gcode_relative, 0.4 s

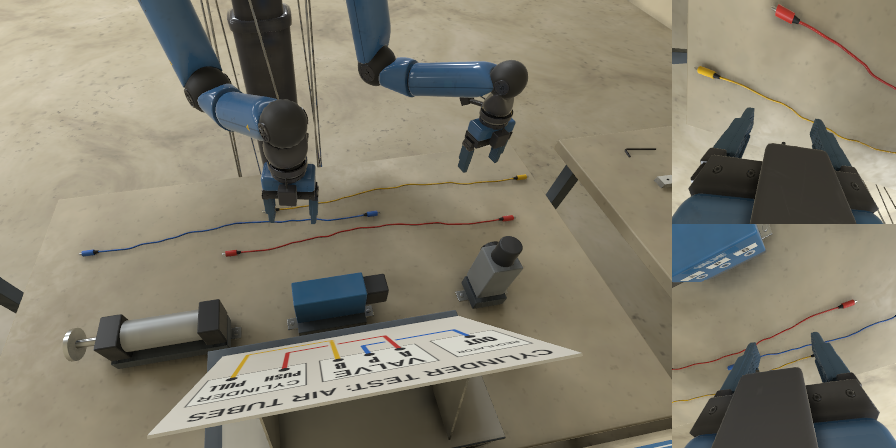R 513 15 155, 3 -3 -100, -19 -98 3, 74. L 375 499 94, 3 3 -100, 19 -98 -2, 81. Base. Camera 988 22 747, -59 10 -80, 18 98 0

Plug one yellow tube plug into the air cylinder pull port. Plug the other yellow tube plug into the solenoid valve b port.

T1 G91 G1 X-33.9 Y-11.5 Z-23.1 A-2.2 B-2.6 C-15.8 S42.3
T2 G91 G1 X-1.3 Y36.4 Z-5.2 A1.6 B-2.9 C15.1 S42.5
